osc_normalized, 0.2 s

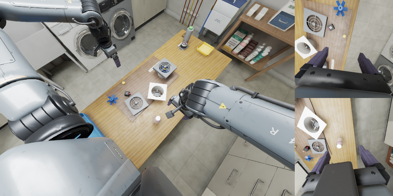R 392 13 350, 0 0 -100, 0 -100 0, 94. L 354 521 332, 0 0 -100, 0 100 0, 94. Base. Camera 198 39 856, 24 24 -94, 72 -70 0

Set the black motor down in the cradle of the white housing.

[0.000, 0.000, 0.000, 0.000, 0.000, 0.000, -1.00, 0.000, 0.000, 0.000, 0.000, 0.000, 0.000, -1.00, -0.105, -0.150, -0.110]
